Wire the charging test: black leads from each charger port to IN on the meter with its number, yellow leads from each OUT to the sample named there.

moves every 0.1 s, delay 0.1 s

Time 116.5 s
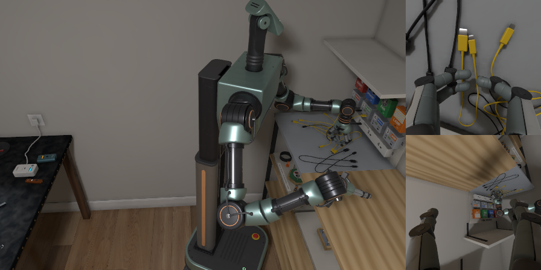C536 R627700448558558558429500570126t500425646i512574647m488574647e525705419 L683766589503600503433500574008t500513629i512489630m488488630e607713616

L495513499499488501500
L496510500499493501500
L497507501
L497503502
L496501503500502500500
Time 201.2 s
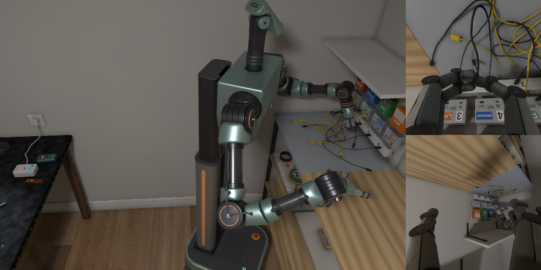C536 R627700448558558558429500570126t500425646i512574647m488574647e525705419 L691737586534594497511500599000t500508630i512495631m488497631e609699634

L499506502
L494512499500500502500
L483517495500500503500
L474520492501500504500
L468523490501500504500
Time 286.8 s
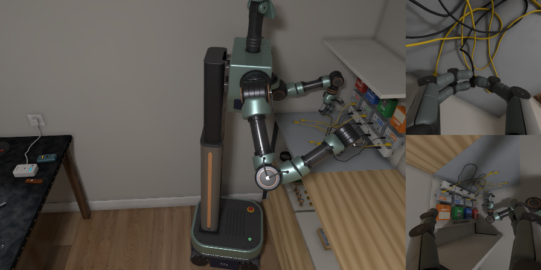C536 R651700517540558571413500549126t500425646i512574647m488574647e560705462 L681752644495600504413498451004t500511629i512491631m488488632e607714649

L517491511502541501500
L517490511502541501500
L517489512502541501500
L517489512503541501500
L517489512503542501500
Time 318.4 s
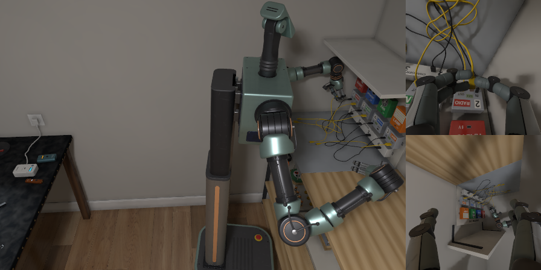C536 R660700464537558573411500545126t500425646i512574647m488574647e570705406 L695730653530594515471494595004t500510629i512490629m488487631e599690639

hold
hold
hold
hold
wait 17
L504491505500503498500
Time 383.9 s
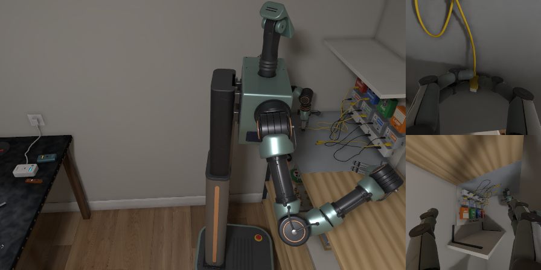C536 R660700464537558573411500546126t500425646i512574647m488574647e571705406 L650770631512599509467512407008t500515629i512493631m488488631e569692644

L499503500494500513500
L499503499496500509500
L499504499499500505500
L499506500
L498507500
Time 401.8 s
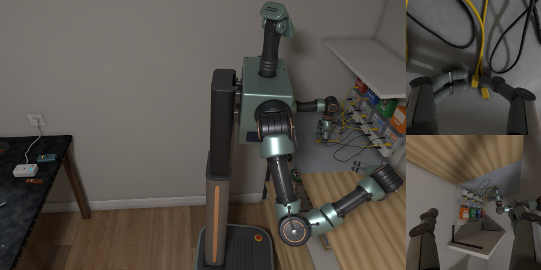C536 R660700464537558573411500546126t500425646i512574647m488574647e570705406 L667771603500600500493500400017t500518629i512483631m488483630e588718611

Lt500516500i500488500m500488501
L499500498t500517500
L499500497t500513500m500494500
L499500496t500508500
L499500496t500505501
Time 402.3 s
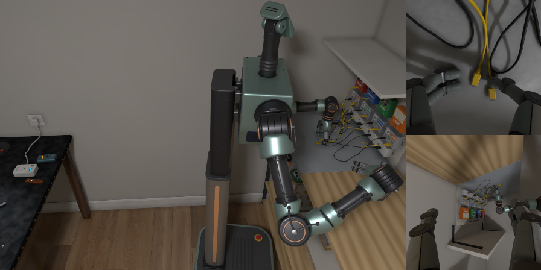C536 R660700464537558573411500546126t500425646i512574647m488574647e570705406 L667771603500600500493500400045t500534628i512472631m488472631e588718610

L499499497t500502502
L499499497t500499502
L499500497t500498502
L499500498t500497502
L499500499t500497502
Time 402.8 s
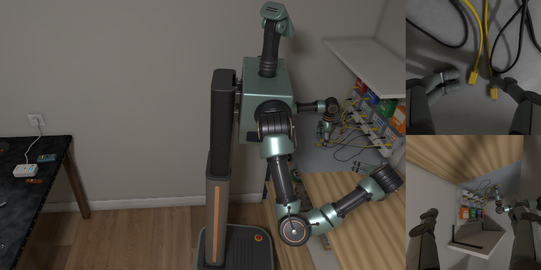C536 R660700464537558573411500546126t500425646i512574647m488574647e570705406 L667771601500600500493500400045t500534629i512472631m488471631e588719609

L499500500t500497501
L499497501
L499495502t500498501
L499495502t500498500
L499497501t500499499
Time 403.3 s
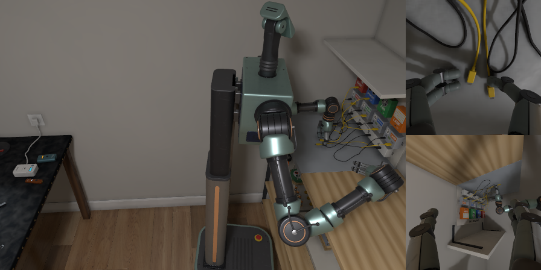C536 R660700464537558573411500546126t500425646i512574647m488574647e570705406 L667770601500600500493500400042t500530631i512472631m488471631e588718609

hold
hold
L500499500500504500500t500491499i500509500m500508500
L502499500500507500500t500497499i500502499m500501499
L502500500500508500500t500492497i500507498m500506498
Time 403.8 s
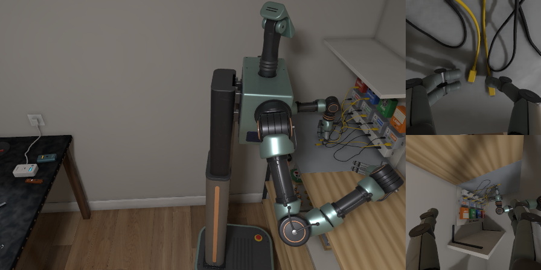C536 R660700464537558573411500546126t500425646i512574647m488574647e570705406 L667769601500600500488500401032t500525629i512476631m488475630e588718609

L502500500500508500500t500497500i500505500m500505500
L502499500500508500500t500494501i500504501m500504501
L502498500500508500500t500499501i500504501m500504501
L502499500500508500500t500498500i500504500m500504500
L502500500500508500500t500498500i500503500m500504500
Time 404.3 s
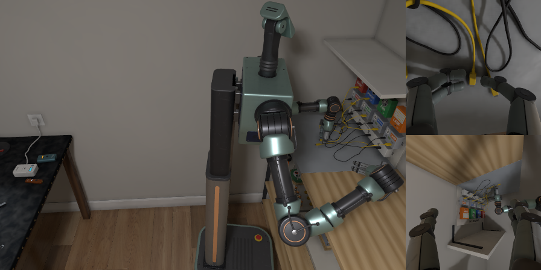C536 R660700464537558573411500546126t500425646i512574647m488574647e570705406 L669770601500600500473500404022t500520629i512482631m488481630e590718608

L501501500t500496498i500505498m500505498
L500503500t500488493i500511495m500510495
L499503501t500499500i500502500m500501500
L499502502t500503502i500496502m500497502
L500501505t500506504
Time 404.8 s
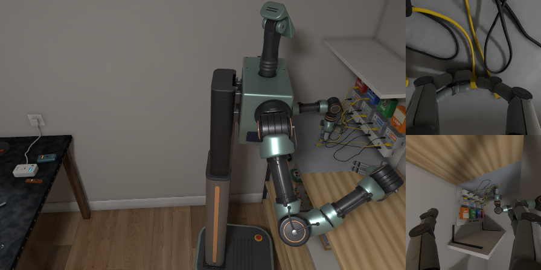C536 R660700464537558573411500546126t500425646i512574647m488574647e570705406 L669771601500600500470500405011t500514627i512487629m488486629e590718608

L501501506i500496501
L501502508t500503503
L501502508t500503503
L501503506
L500505503t500502503
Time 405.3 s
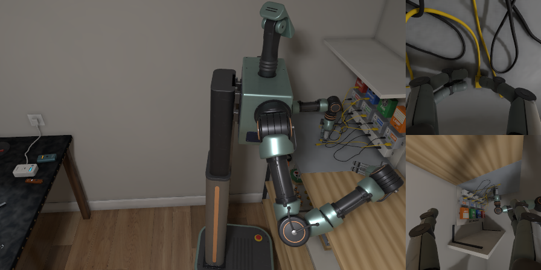C536 R660700464537558573411500546126t500425646i512574647m488574647e570705406 L670770603500600500469500405017t500518628i512483630m488483630e591717609

L499506502t500502504
L498506501
L498506502t500503505
L498506502
Lt500505506
hold
Lt500506506
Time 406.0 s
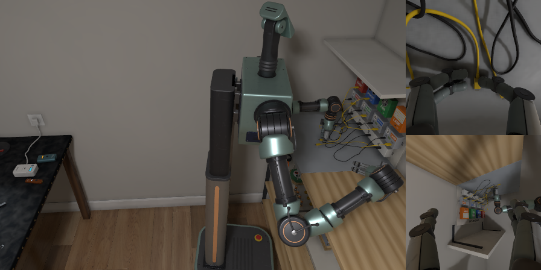C536 R660700463537557573411500546126t500425646i512574647m488574647e571705406 L670770603500600500469500405016t500516628i512483630m488483630e592717609

Lt500506507
hold
Lt500506507
Lt500507507
Lt500507507
Lt500508507
hold
Lt500508507
hold
hold
Lt500509508
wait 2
L498502500
L497497499
L497497497
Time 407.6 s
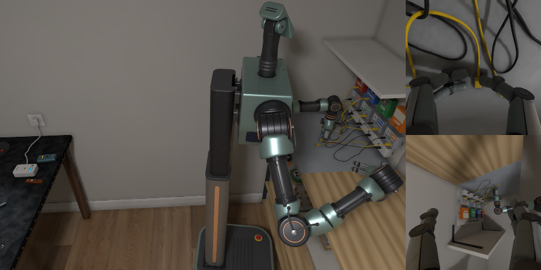C536 R660700464537558573411500546126t500425646i512574647m488574647e571705406 L670769603500600500469500405019t500520632i512483630m488483630e592717609

L496500496
L496499495t500497497
L496499496t500494494
L497501497t500494494
L498503499
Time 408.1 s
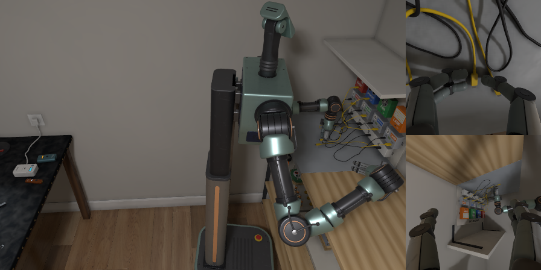C536 R660700464537558573411500546126t500425646i512574647m488574647e570705406 L669770601500600500470500405020t500520631i512483630m488483630e590718608

L499504500500499500500t500498498
L499504501
hold
L499500500
hold
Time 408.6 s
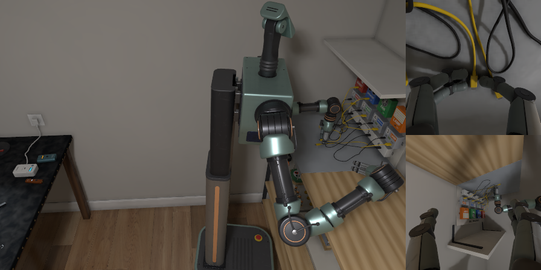C536 R660700464537558573411500546126t500425646i512574647m488574647e570705406 L669771601499600500471500404018t500518629i512483630m488483630e590718608

hold
hold
L500500502
L500500504
L501499506
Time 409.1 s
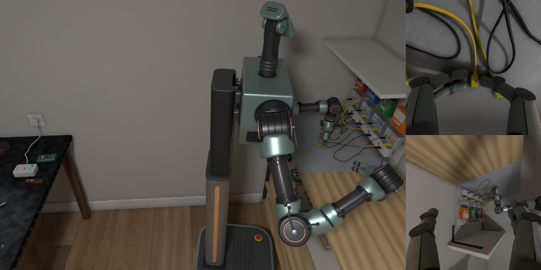C536 R660700464537558573411500546126t500425646i512574647m488574647e570705406 L669771602499600500470500404018t500518629i512483630m488483630e590718608

L501499506
L501500505
L500501502
L499502500
hold
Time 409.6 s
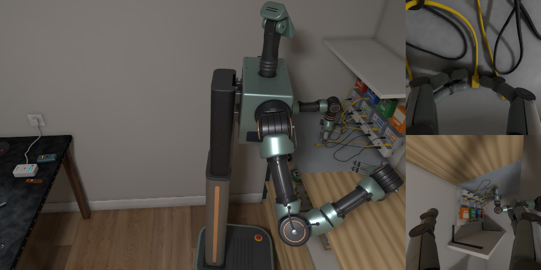C536 R660700464537558573411500546126t500425646i512574647m488574647e570705406 L670772604500600500470500404018t500518629i512483630m488483630e591718609

hold
Lt500500501
Lm500500501
Li500500501
hold
Lm500501501
Lt500501501
L499501499
L500500498
L500500497
L500501498
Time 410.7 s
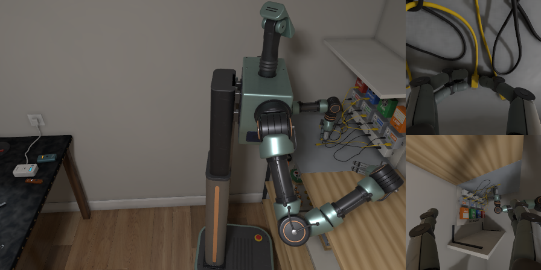C536 R660700464537558573411500546126t500425646i512574647m488574647e570705406 L670772603500600500470500404017t500518630i512483631m488484631e591718608

L500502498m500499500
L500503499
hold
hold
hold
L498501499500502500500
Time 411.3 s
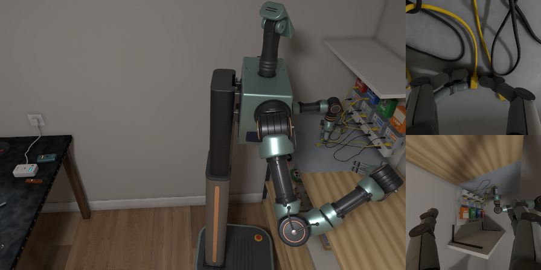C536 R660700464537558573411500546126t500425646i512574647m488574647e571705406 L670772603500600500470500404017t500517629i512483630m488484630e591718608

L498499498500503500500t500502501
L498498497
L499498497
L501499498
L502499499t500499500
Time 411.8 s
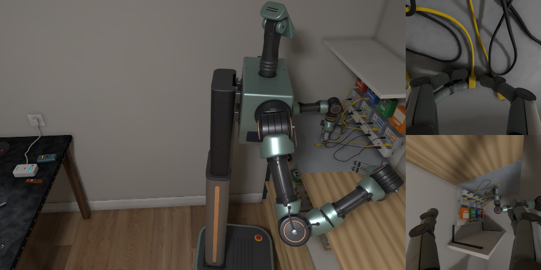C536 R660700464537558573411500546126t500425646i512574647m488574647e570705406 L671771602500600500468500405019t500519630i512483631m488483631e591718607

L501500500
L500502501
L500502501
L499503501
hold
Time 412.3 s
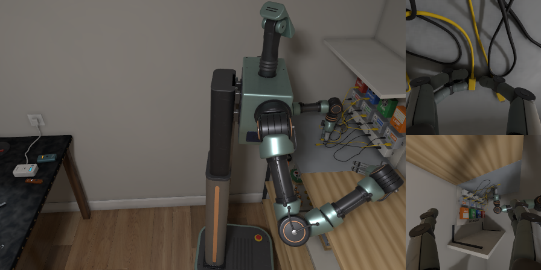C536 R660700464537558573411500546126t500425646i512574647m488574647e570705406 L671772601500600500468500405017t500518629i512483631m488483631e592718607

L499503501
hold
hold
Lt500496500i500505500m500505500
hold
Lt500496500i500505500m500505500
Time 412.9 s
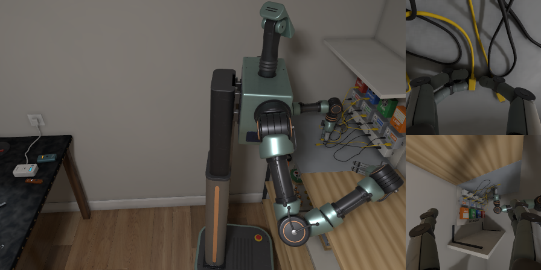C536 R660700464537558573411500546126t500425646i512574647m488574647e571705406 L671772602500600500468500405013t500516629i512486630m488485630e592718607

Lt500497500i500505500m500505500
Lt500500501i500504501m500502501
Lt500502501i500504501m500499501
Lt500501500i500501500m500501500
Lt500492496i500506497m500506497
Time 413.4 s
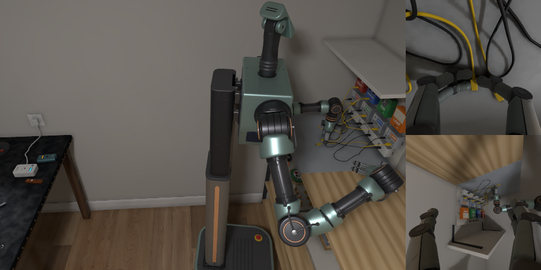C536 R660700464537558573411500546126t500425646i512574647m488574647e571705406 L671772602500600500468500405007t500515629i512491631m488489630e592718607

Lt500485491i500511493m500512493
Lt500481487i500515490m500516490
Lt500481487
Li500514491m500517491
hold
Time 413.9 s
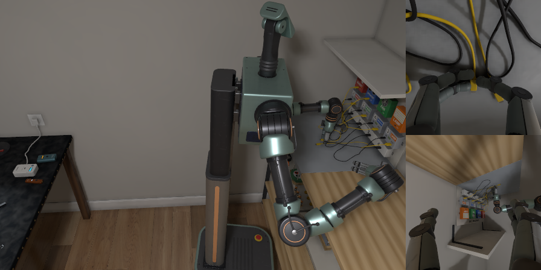C536 R660700464537558573411500546126t500425646i512574647m488574647e570705406 L671772602500600500468500405004t500513629i512493629m488489630e592718607

hold
L498501500t500483488i500512492m500516491
L498500500t500491494i500504496m500508496
L498499500t500501499i500494500m500498499
Lt500505501i500491501m500495500
L498499501500500499500t500506501i500491501m500494500
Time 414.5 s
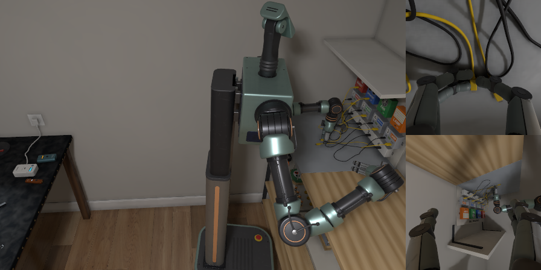C536 R660700464537558573411500546126t500425646i512574647m488574647e570705406 L671772601500600500468500405009t500514628i512488630m488487630e592718607

L497499502t500505501i500494501m500495501
Lt500504501i500498501m500498501
L498501501
L499503500
L499504500t500501501
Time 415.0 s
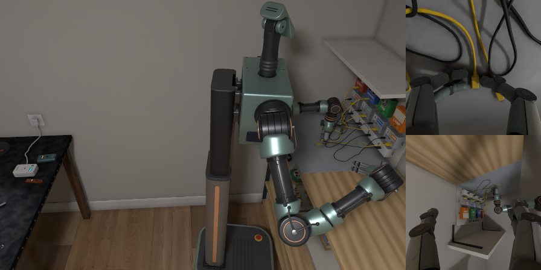C536 R660700464537558573411500546126t500425646i512574647m488574647e570705406 L670772602501600501468501405018t500519629i512484631m488483630e591718608

Lt500500501
hold
hold
L500504499t500499501m500501500
L500504498t500496501i500504500m500504500
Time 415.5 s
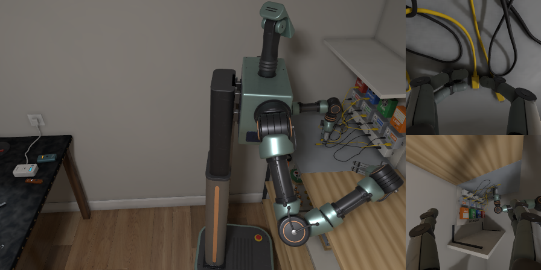C536 R660700464537558573411500546126t500425646i512574647m488574647e571705406 L671772602501600501468501405017t500518629i512484630m488484630e591718607

Lt500495500i500505500m500505500
Lt500496501
Lt500497501i500504501m500504501
Lt500500501i500504501m500501501
Lt500503501i500502501m500499501
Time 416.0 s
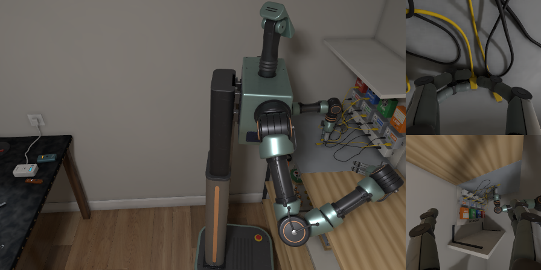C536 R660700464537558573411500546126t500425646i512574647m488574647e571705406 L671772601501600500468501405008t500513629i512489630m488488630e591718607

Lt500494496i500505497m500506497
Lt500486492i500511494m500511494
Lt500481488i500515491m500516491
hold
Lt500482488
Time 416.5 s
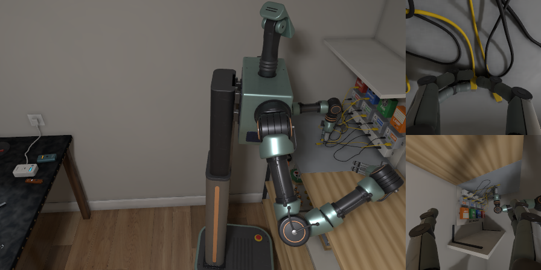C536 R660700464537558573411500546126t500425646i512574647m488574647e571705406 L671772601501600500468501405005t500512628i512492629m488489629e591718607

Li500514492m500517491
Lt500482487
L499501500
L499492500
L499480499501502500500
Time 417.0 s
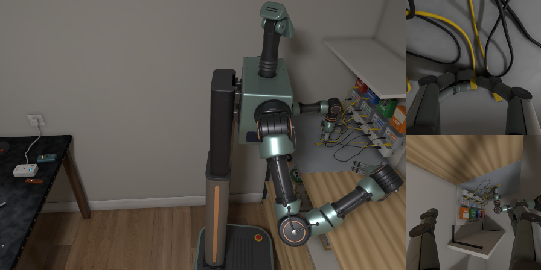C536 R660700464537558573411500546126t500425646i512574647m488574647e571705406 L671771601500600500468500405004t500512629i512493630m488489630e591718607

L501468498504512498500t500481486i500514491m500518490
L503462497507523497500
L506463496508531495500
L507467496507536495500
L507472497507538496500
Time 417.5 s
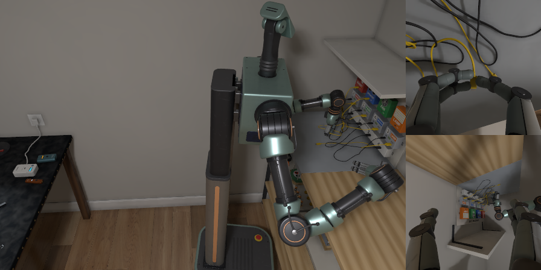C536 R660700464537558573411500546126t500425646i512574647m488574647e570705406 L674753600510599509428514432004t500512629i512493630m488489631e593718607

L508474498506539497500
L508477497506538498500
L508477497506539498500
L507478497506538498500
L508478497506539499500
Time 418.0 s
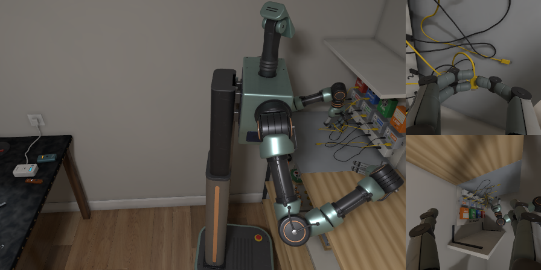C536 R660700464537558573411500546126t500425646i512574647m488574647e570705406 L678742598520597510403521489004t500512629i512493630m488489631e595717608

L508479497506538499500
L509480497507537499500
L509480496508537499500
L509480496510537498500
L509481495510536496500
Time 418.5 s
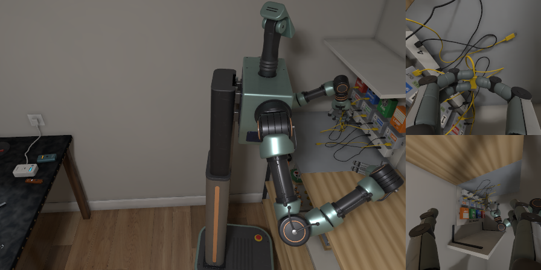C536 R660700464537558573411500546126t500425646i512574647m488574647e570705406 L684732597528596507418520554004t500512629i512493630m488489631e600714609

L510481495511536495500
L513483496511536495500
L517485496512536494500
L524487496513535493500
L532488497513533493500
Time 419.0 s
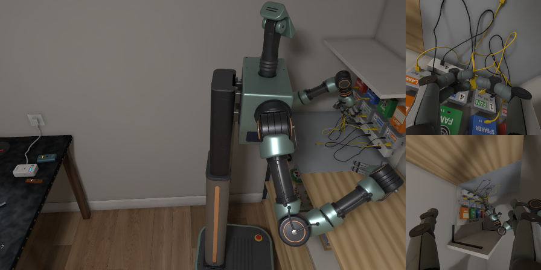C536 R660700464537558573411500546126t500425646i512574647m488574647e570705406 L693723594541591504470509595004t500512629i512493630m488489631e604713608

L544492500510525495500
L553495502506516497500
L553497502503509498500
L543499502
L530500502501501499500
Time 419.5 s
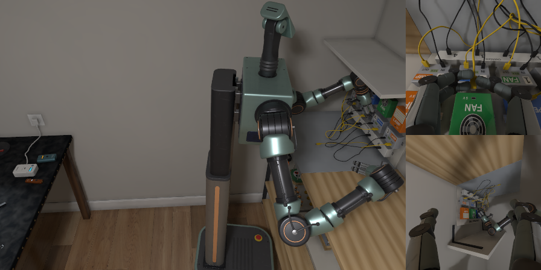C536 R660700464537558573411500546126t500425646i512574647m488574647e570705406 L718721594546589501497500600004t500512629i512493630m488489631e620706599

L519500502
L510500501
hold
hold
hold
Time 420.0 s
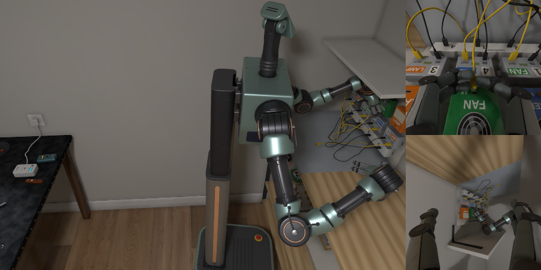C536 R660700464537558573411500546126t500425646i512574647m488574647e570705405 L723722595546589502497500600004t500512629i512493630m488489631e624703597

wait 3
L501498502
L503498503
L504498503
L504499501
L504499500
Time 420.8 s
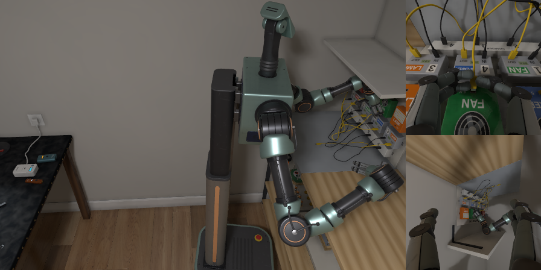C536 R660700464537558573411500546126t500425646i512574647m488574647e570705405 L725722596546589502497500600004t500512629i512493630m488489631e625702597

L503499500
L503499501
L503498501
L503497500
L502495500t500480486i500515490
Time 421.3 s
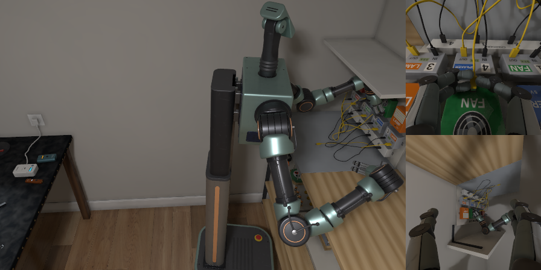C536 R660700464537558573411500546126t500425646i512574647m488574647e570705405 L726722596546589502497500600004t500512629i512493630m488489631e626701596

L502494500
L503493501
L503492500
L503492500
L503493500
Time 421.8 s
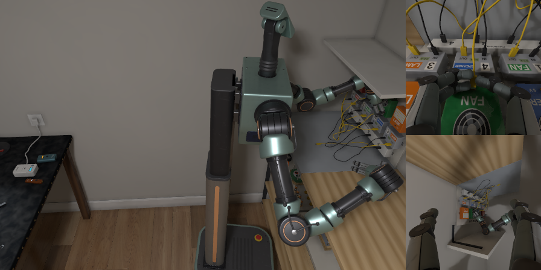C536 R660700464537558573411500546126t500425646i512574647m488574647e570705406 L726721596545589502497500600004t500512630i512492630m488489632e627700596

Lt500480485i500516490m500519488
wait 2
L504493500
L505492500
L505491500
L506490500
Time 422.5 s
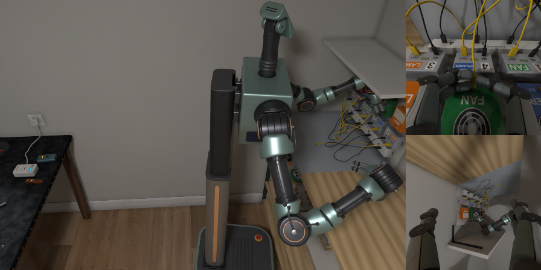C536 R660700464537558573411500546126t500425646i512574647m488574647e570705406 L726721596545589502497500600004t500512630i512492630m488489632e627700596

L506490500
L507489500
hold
hold
hold
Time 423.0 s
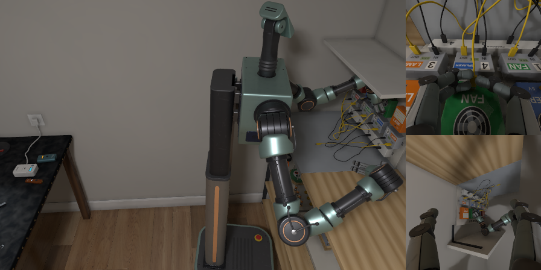C536 R660700464537558573411500546126t500425646i512574647m488574647e571705406 L726720596544590502497500600004t500512630i512492630m488489632e628699595

hold
L507489500
L508488500
hold
hold
hold
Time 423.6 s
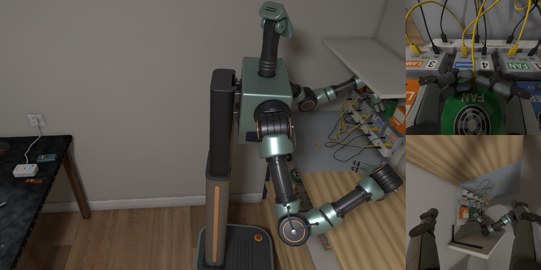C536 R659700464537558573411500546126t500425646i512574647m488574647e571705406 L726719596544590502497500600004t500512630i512492630m488489632e628699595

hold
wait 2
L507491500
L508491501
L509491501
Lt500479483i500517490m500519487
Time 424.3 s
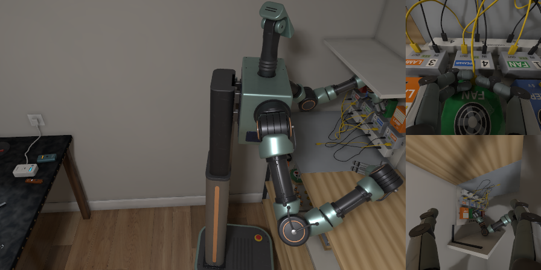C536 R659700464537558573411500546126t500425646i512574647m488574647e571705406 L727719596544590502497500600004t500512630i512492630m488490632e629698595

hold
hold
L505493501
L502494500t500479484i500516491
L501495500t500485488i500511493m500513490
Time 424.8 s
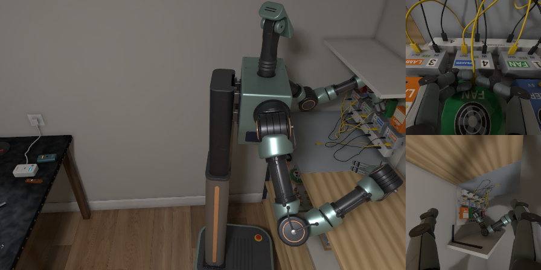C536 R660700464537558573411500546126t500425646i512574647m488574647e571705406 L727719596545589502497500600004t500512631i512493630m488490633e628699595

Lt500496495i500499498m500502495
Lt500505499i500491501m500494498
Lt500506499i500490501m500493498
Lt500507501i500490503m500493500
L501498500t500503500i500491502m500497500
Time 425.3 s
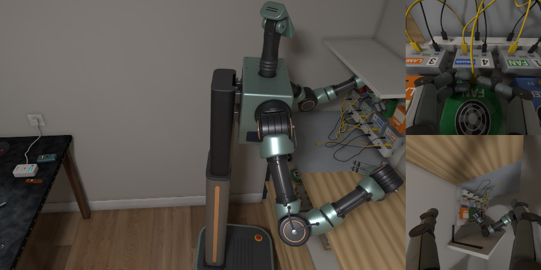C536 R660700464537558573411500546126t500425646i512574647m488574647e570705406 L727718596546589502497500600014t500516629i512486629m488485630e628699596

Lt500501500i500498501
L496499501i500501500
L487500500m500500501
L475503498
L460506496
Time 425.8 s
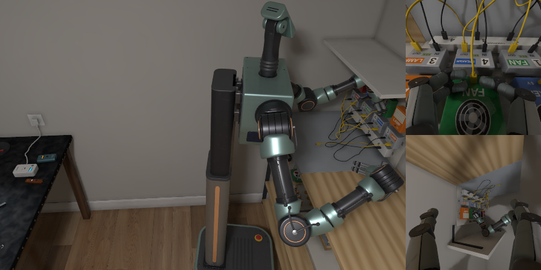C536 R660700464537558573411500546126t500425646i512574647m488574647e570705405 L725718595546589502497500600019t500518629i512482631m488483630e625702597

L449509495499499500500
L441511495497494502500
L440512495494488504500
L448514497489478506500
L458517497486468508500
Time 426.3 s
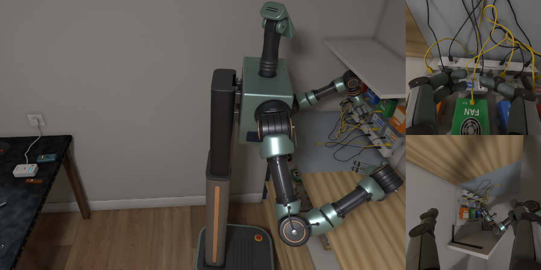C536 R660700464537558573411500546126t500425646i512574647m488574647e570705405 L698724593544590502485505599018t500518629i512483631m488483631e605713606

L468518498486463508500
L474518499487462507500
L479517500488462505500
L482515500489461504500
L484516501489461504500
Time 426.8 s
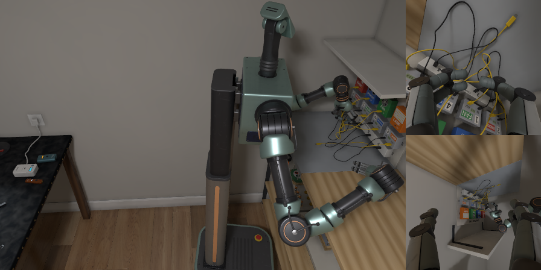C536 R660700464537558573411500546126t500425646i512574647m488574647e570705406 L683733592531595505428520566018t500518629i512483631m488483631e597717605

L486515501489461503500
L486516501490461501500
L486515501492461500500
L486515501493461500500
L486514500493460500500
